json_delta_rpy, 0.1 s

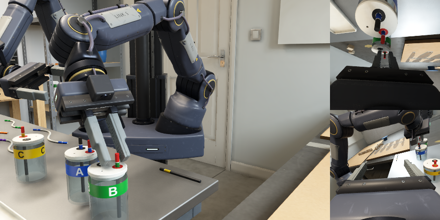R 419 -133 992, 22 97 -9, 91 -24 -34, 110. L 697 69 920, 51 43 -74, -64 77 0, 20. Camera 1102 178 1067, -98 -8 -19, -8 100 0

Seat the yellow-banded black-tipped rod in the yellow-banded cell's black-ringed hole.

{"left": {"position": {"x": 0.2, "y": 0.2, "z": 6.7}}}
